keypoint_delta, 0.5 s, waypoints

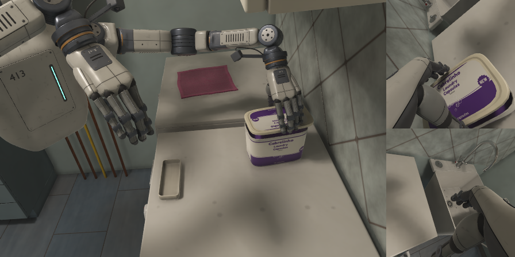R -155 314 458, 0 100 0, 70 0 -71, 96, tips 15 -12 123, 21 106 124, 4 106 125, -13 107 122, -28 104 102. L 183 537 724, 5 100 2, -12 -1 99, 96, tips 15 16 122, 21 -109 123, 4 -109 123, -12 -108 121, -28 -103 103. Camera 690, -7 61 79, 99 11 0

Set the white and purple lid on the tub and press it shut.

R500500500 L505501499501501494503500504t500493502i501503501m500499500r500500500l500499500
